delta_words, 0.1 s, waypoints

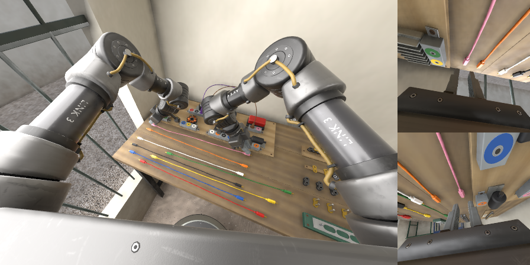R 230 529 326, 62 75 -24, 36 0 93, 21. L -253 529 513, -62 74 26, -39 0 -92, 21. Base. Camera 576, 0 78 63, 100 0 0

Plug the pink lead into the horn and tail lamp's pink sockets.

R down 1 tipaway 0 L down 1 tipaway 0
